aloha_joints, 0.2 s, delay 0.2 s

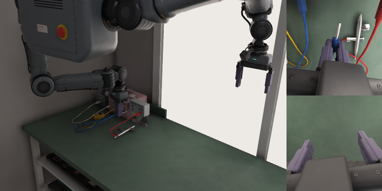R joints -8 111 -7 109 -68 14 112, 359 -536 365, 0 0 -100, 0 -100 0, 94. L joints -3 4 -33 98 31 -94 -16, 365 97 79, -1 0 -100, -32 -95 0, 12. Torso joints 593. Base. Camera -787 -846 784, 76 53 -38, 57 -82 1
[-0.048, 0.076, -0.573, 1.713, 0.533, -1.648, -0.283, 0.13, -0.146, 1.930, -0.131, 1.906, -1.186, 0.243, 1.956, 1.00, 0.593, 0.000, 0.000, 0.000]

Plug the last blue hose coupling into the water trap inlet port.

[0.014, 0.036, -0.582, 1.640, 0.585, -1.641, -0.182, 0.00, -0.147, 1.930, -0.130, 1.905, -1.186, 0.244, 1.956, 1.00, 0.593, 0.000, 0.000, 0.000]
